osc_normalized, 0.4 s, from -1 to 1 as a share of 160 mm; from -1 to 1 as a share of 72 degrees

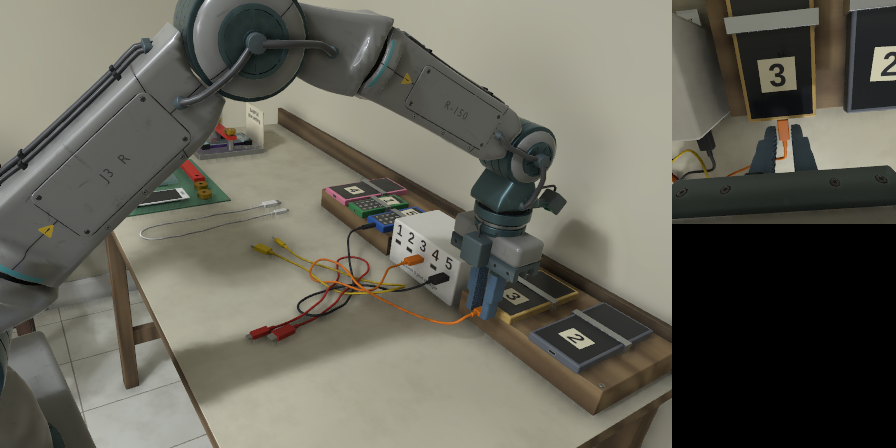R 646 -159 876, 1 -1 -100, -13 -99 1, 16. Base. Camera 92 -486 1278, 58 68 -44, 78 -62 8

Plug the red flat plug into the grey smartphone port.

[-0.223, 0.100, 0.158, 0.000, 0.000, 0.208, 0.71, 0.000, 0.000, 0.000]
